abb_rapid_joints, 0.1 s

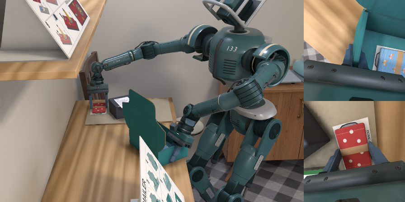R joints 57 61 -62 54 -86 75 -75, 511 -505 805, 13 25 -96, 88 -47 0, 69. L joints 93 28 -126 111 -138 60 -76, 482 116 803, 52 1 -85, 0 -100 -1, 9. Torso joints 370. Base. Camera 1248 1180 1670, -49 -77 -42, -84 54 -2
T_ROB_R: MoveAbsJ [57.0,60.5,-61.8,54.1,-85.8,75.1,-74.9], vmax, fine, tool0;
T_ROB_R: g_MoveTo 68.9;
T_ROB_L: MoveAbsJ [92.5,28.4,-125.6,110.5,-138.2,60.2,-75.6], vmax, fine, tool0;
T_ROB_L: g_MoveTo 9.0;
Set_torso [370.5];
Set_base [0.0,0.0,0.0];

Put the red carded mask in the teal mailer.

T_ROB_R: MoveAbsJ [59.8,62.7,-61.3,57.5,-86.3,78.6,-72.5], vmax, fine, tool0;
T_ROB_R: g_MoveTo 57.8;
T_ROB_L: MoveAbsJ [92.5,28.3,-125.6,110.6,-138.4,60.4,-75.4], vmax, fine, tool0;
T_ROB_L: g_MoveTo 4.3;
Set_base [0.0,0.2,0.0];
